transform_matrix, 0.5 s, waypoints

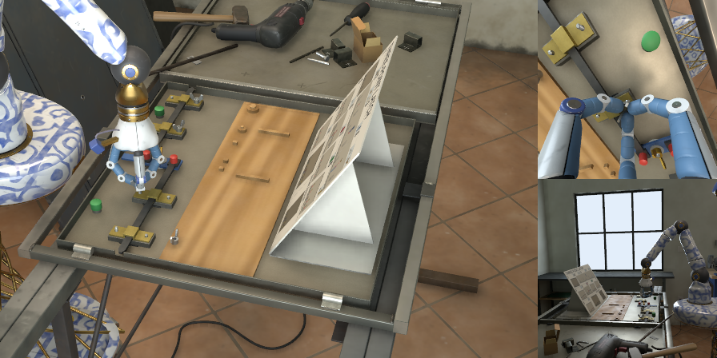R 414 -70 936, 4 -16 -99, -49 86 -16, 8, tips 0 -14 134, 9 4 131, -10 6 132. Base. Camera 1014 -1362 2024, -20 77 -61, 97 26 1
matrix: -0.869 -0.493 0.041 0.414 -0.493 0.856 -0.156 -0.070 0.042 -0.156 -0.987 0.936; gripper: 0.008; thumb: 0.000 -0.014 0.134; index: 0.009 0.004 0.131; middle: -0.010 0.006 0.132
base: 0.000 0.000 0.000

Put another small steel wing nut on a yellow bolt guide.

matrix: -0.870 -0.488 0.065 0.414 -0.487 0.836 -0.253 -0.069 0.070 -0.252 -0.965 0.934; gripper: 0.000; thumb: 0.000 -0.004 0.125; index: 0.004 -0.002 0.126; middle: -0.006 -0.002 0.128
